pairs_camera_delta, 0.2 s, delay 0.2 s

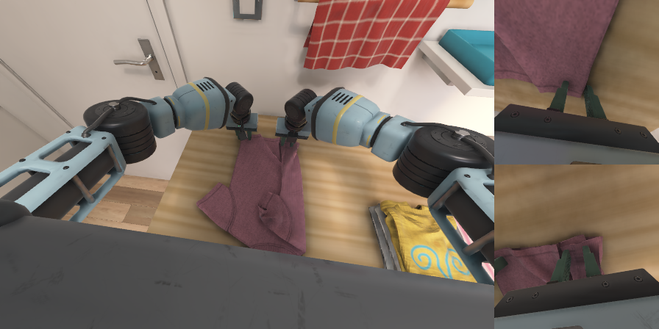R 157 -84 689, 2 39 92, 99 13 -8, 24. L -11 -113 714, 8 40 91, -99 -9 13, 31. Base. Head 8 55. Camera 534, 0 -57 -82

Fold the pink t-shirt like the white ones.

R: position x=+0 y=+0 z=+0 grip=-10 | L: position x=+2 y=+2 z=+1 rotation rx=+0.0 ry=-0.2 rz=+0.1 grip=-9 | base forward=+0 left=+0 turn_left=+0.0
